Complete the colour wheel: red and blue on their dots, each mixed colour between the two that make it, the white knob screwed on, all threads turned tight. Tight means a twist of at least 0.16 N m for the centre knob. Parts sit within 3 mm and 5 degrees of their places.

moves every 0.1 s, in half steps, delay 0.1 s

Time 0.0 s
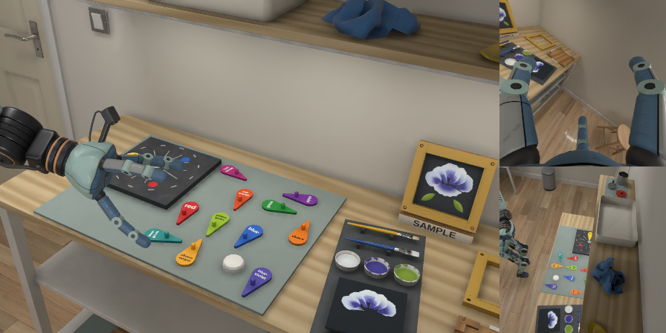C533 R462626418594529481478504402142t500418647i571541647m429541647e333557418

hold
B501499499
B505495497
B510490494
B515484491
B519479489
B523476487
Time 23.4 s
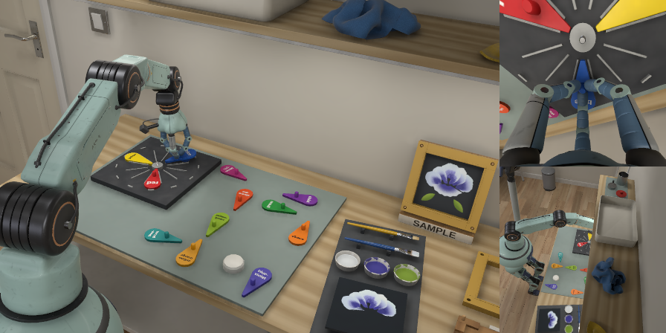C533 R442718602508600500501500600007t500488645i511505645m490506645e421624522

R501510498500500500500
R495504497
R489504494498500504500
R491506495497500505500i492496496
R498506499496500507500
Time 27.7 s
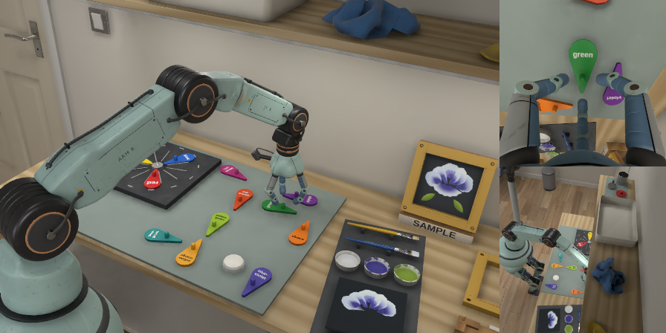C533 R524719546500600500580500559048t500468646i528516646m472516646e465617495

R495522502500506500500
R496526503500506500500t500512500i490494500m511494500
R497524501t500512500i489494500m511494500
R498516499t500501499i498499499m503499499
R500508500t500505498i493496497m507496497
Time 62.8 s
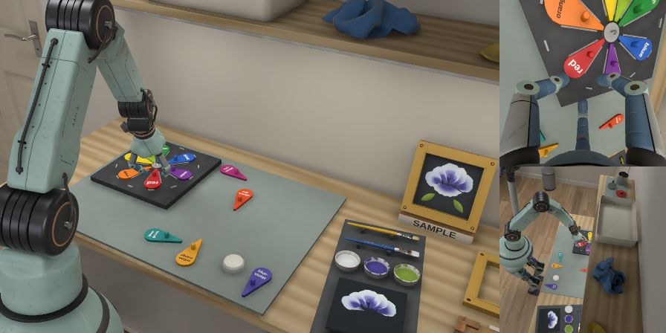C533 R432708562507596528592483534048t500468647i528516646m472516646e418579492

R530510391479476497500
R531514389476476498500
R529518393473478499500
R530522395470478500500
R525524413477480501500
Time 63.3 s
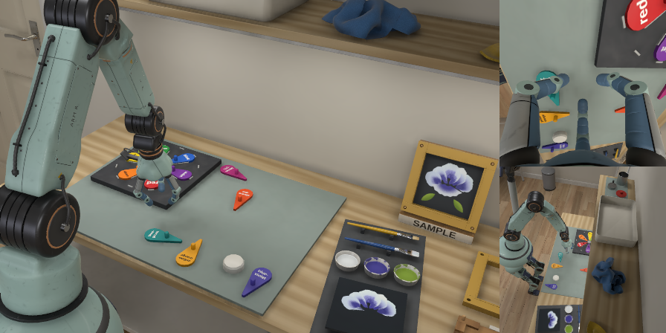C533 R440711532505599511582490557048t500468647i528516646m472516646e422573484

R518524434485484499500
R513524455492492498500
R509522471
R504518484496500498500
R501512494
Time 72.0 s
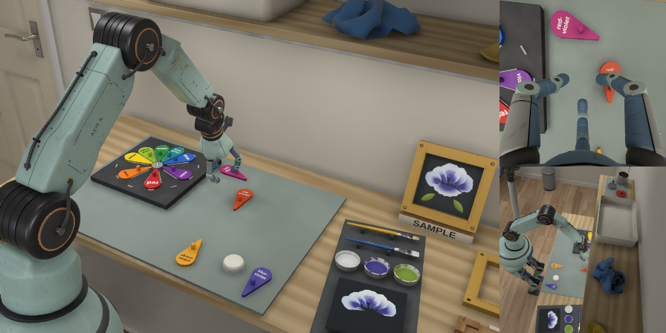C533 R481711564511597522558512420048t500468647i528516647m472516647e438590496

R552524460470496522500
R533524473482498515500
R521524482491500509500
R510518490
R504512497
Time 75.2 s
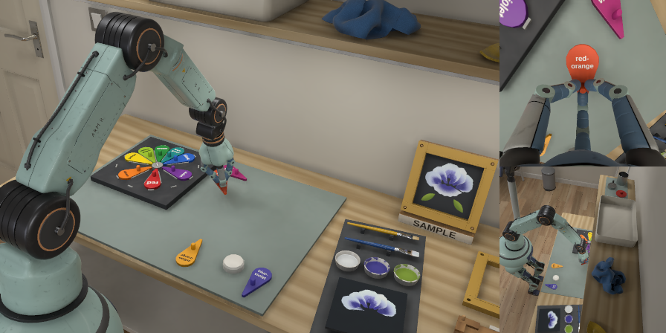C533 R477713560512597521597493478008t500488646i510506647m489506646e438589495

R435486519500426479500
R432488520495424479500
R431490522493424480500
R430490524493424480500
R430492524493424480500
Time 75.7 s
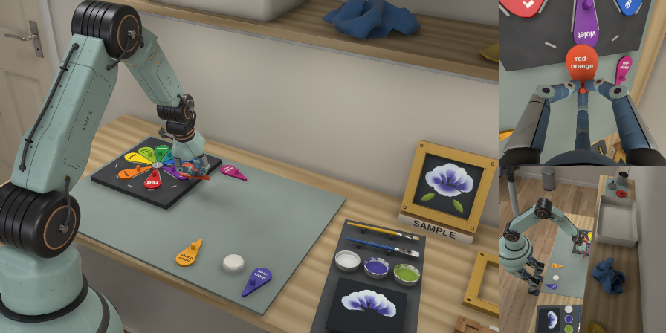C533 R461709565514594530588474540008t500488646i510506647m489506646e428583494

R430494524492424482500
R430496524489424483500
R432498524486424483500
R435500524479424489500
R437502523473428492500
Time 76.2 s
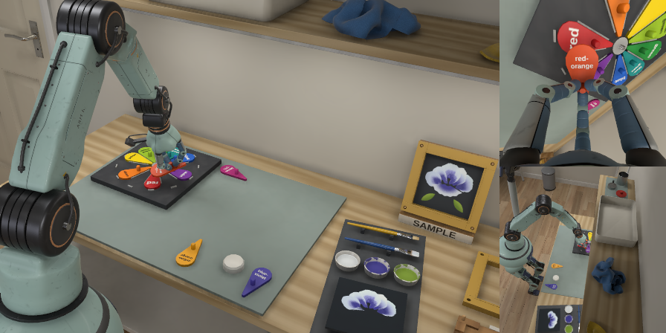C533 R439708572509595529526470592008t500488646i510506647m489506646e421583497

R439506524466430495500
R442508523462432498500
R454510518467444502500
R463512514473456504500
R474514511482472504500m503497498
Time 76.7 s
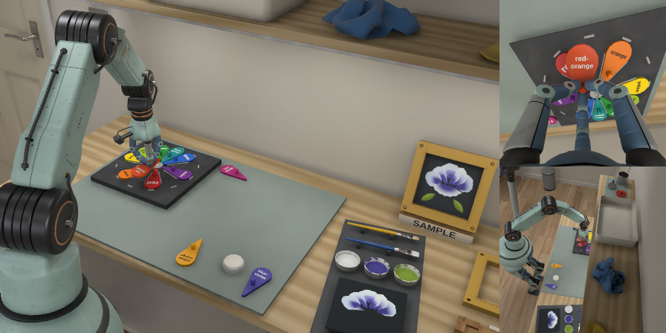C533 R423709577501600501463499593008t500488646i510506647m489506646e415593508

R479518509487486502500
R488516505
R495512502
R500506500m504497498
hold
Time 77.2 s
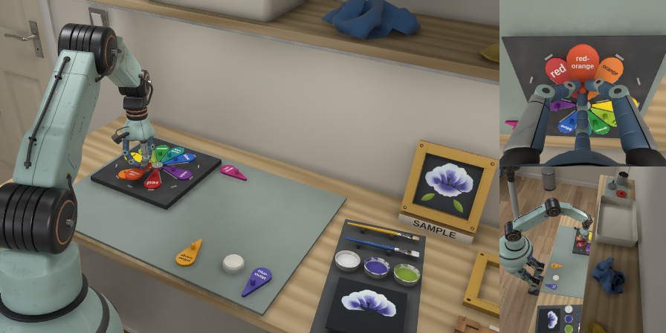C533 R418713579500600491451508587008t500488646i510506646m489506646e413601513

R500502500
hold
hold
hold
R502510501500498504500
R503522504498496508500
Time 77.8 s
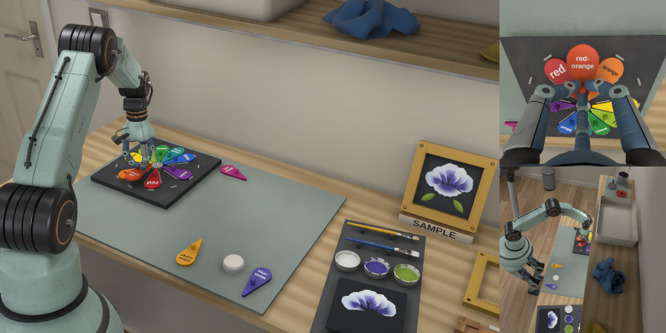C533 R418714579500600491451508587008t500488646i510506646m489506646e413601513

R504524505498498508500
R504518502
R500514500501500503500
R499510502
R503506506503500499500
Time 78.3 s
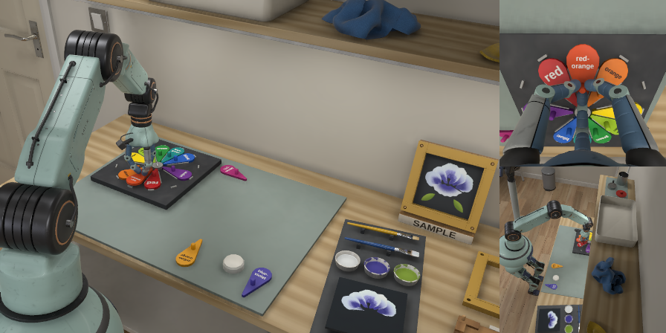C533 R419719579495599490449506586008t500488646i510506646m489506646e415605515

R506502510504500497500
R505502507504500497500
R501504503506500497500
hold
R498502499504500497500
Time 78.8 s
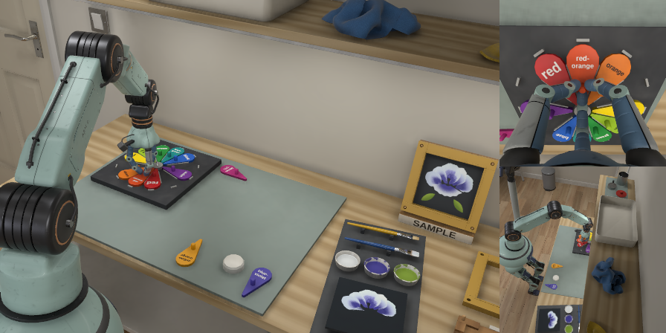C533 R420720581497600494449504586008t500488646i510506646m489505646e415605515

hold
Ri494496496
hold
Rm505498498
Rt500503498i496497497m504498498
R500500500t500501499i499499499m501499499
R500498500t500499500i501501500m499500500
R500496500t500497500i503502500m497502500
R500492500t500495500i504502500m495503500
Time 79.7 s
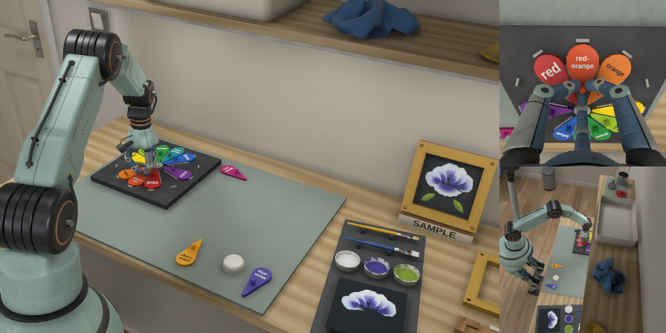C533 R420720581498600495449503586009t500487646i511506646m489506646e414604515

R501482498t500483500i514508500m485509500
R503472495t500483500i515509500m485509500
R511466479508498498500m489507501
R521464457519498494500
R536468431530498491500
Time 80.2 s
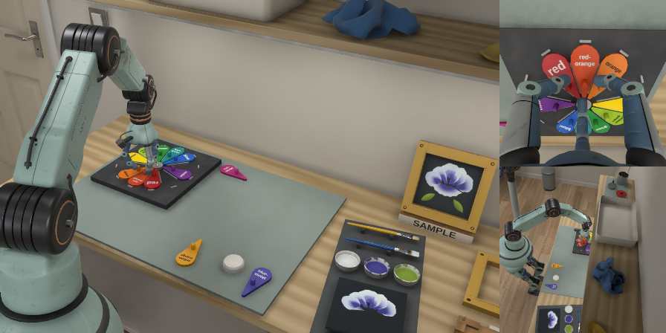C533 R420716580498600496449502586040t500470646i524514646m475513646e415598511

R547478409534498489500m499501500
R552484401526496489500i501500501
R552490401513496493500
R554496402502496496500
R555500403493498496500
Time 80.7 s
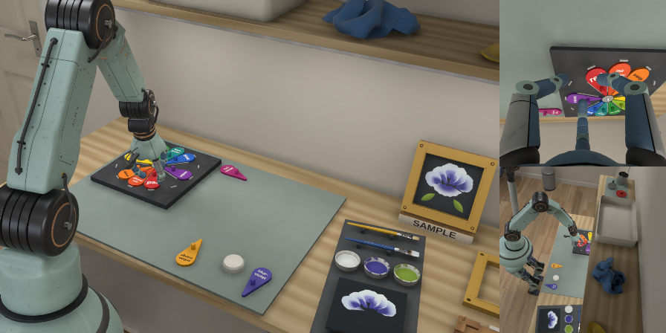C533 R432709559506597522446485583048t500468646i528516646m472516647e418578491

R555502403490498497500
R554506402489496499500
R553510403485496499500
R554512404482498499500
R555516407478498499500
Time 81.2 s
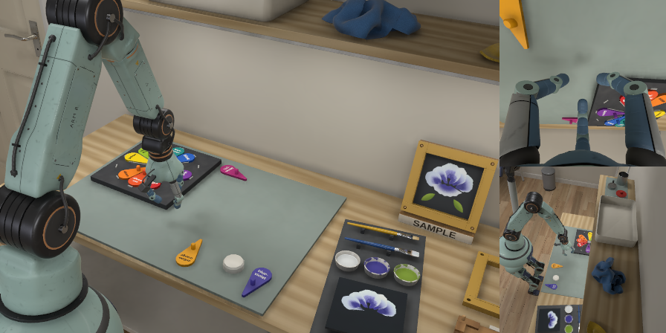C533 R446709532507598516443490582049t500468646i528516647m472516646e425572480

R552520412477498501500
R543522425480498498500
R534524441484498496500
R522526460
R513522475495500497500
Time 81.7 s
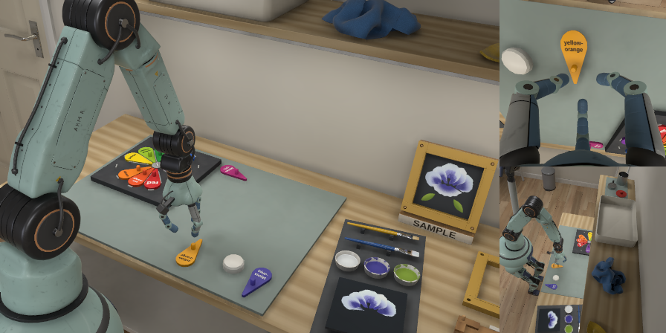C533 R460715506507600498441506581049t500468646i528516647m472516646e432573478

R509516487
R505512496
R500506500501500498500
R500502500
hold
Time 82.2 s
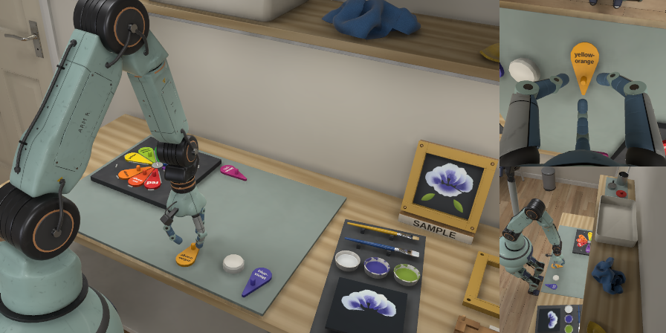C533 R463719503509600496441508580049t500468646i528516647m472516646e435576480

hold
hold
R502510501499502502500t500511500i489494500m510494500
R502520501499504502500
R504524502t500512500i488494499m511494500
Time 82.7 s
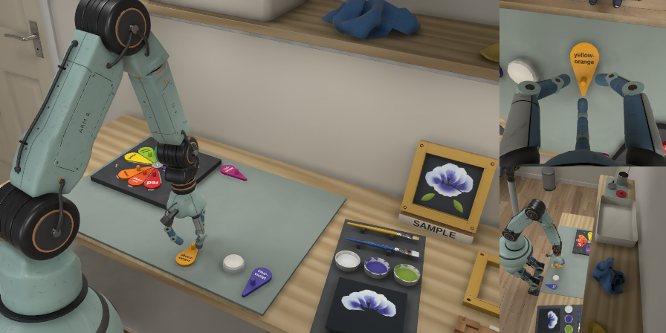C533 R463720503509600496442508581045t500470646i527515647m473515647e436576480

R502520501500502500500t500512500i488493499m511494500
R501514498t500501500i497498499m502499499
R500508500t500504498i493496497m507496497
R500504500t500501499i499499499m502499499
Rt500506498i495497498m506497498
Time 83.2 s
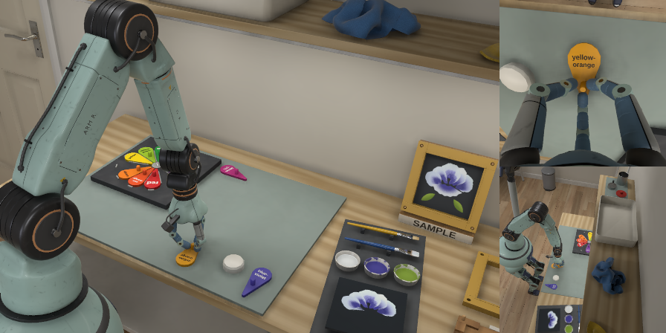C533 R463725503508600496443508582014t500483646i512507645m487507645e438580484

Rt500507498i493496497m508496497
Rt500508497i491495495m509495495
Ri492495496m508495496
hold
R500498500
R500486500m507496496
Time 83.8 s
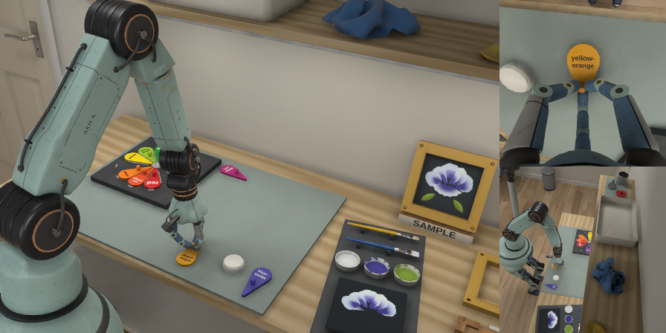C533 R463725503508600496443508582007t500487645i510506645m490506645e439580484

R497470505500502500500
R485462524504510502500
R471460548507518504500
R458462573514528503500
R445466593521536503500
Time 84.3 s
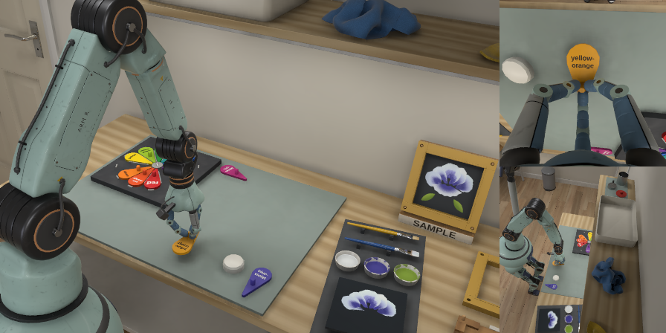C533 R461718506507600497447506585007t500487645i510506645m490506645e433575480

R439474599526538503500
R439478603526538503500
R442484603522536505500
R439486603519534508500
R438488605516534509500
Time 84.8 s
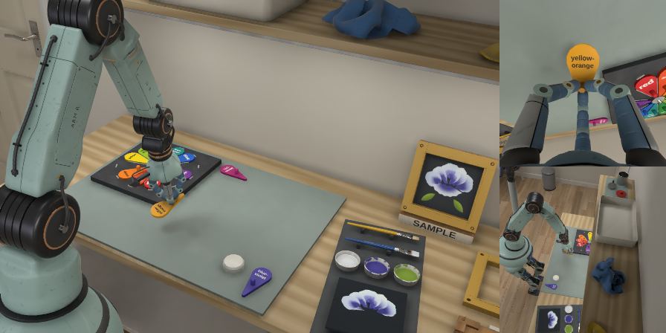C533 R444710535508598516482486597007t500487645i510506645m490506645e423573483

R438490605516536509500
R439494603513534509500
R438496605508534514500
R440500606499534515500
R442502607486534517500
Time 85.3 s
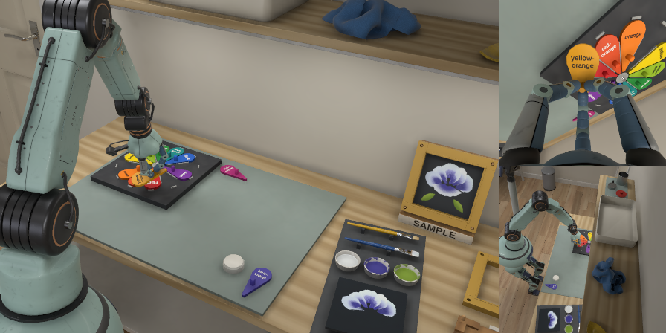C533 R428707564506597524516475596007t500487645i510506645m490506645e416579494

R446508603472532519500
R452512592464530517500
R462512570466522513500
R473510549473514508500
R484512534484508505500
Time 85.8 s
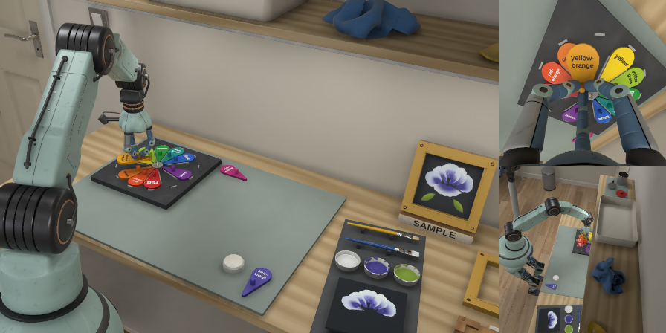C533 R414710589496600498545504589007t500487645i510506645m490506645e411603515

R489514524492504502500
R493514512
R497510505
R500504504m506495497
R501502503
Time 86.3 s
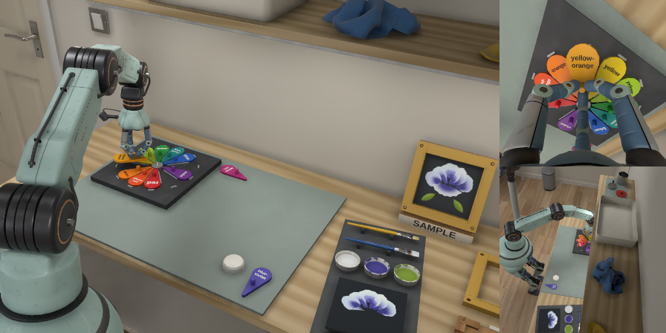C533 R410713594493599489548513587007t500487645i510506645m490506645e410616521

hold
hold
hold
R499512497503500504500
R500522496507502504500
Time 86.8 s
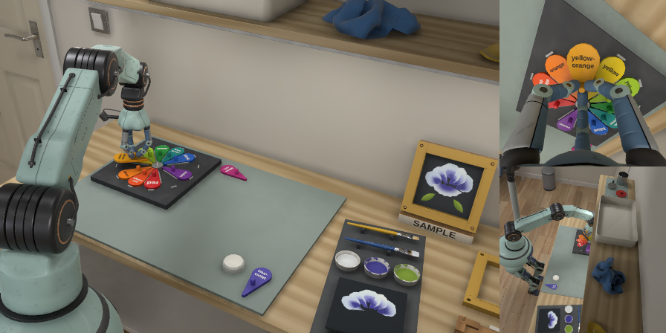C533 R410714595493599490548512587007t500487645i510505645m490505645e410616521

R502524496507502504500
R501520498505500503500
R500516500
R502508501501500498500
R507504499
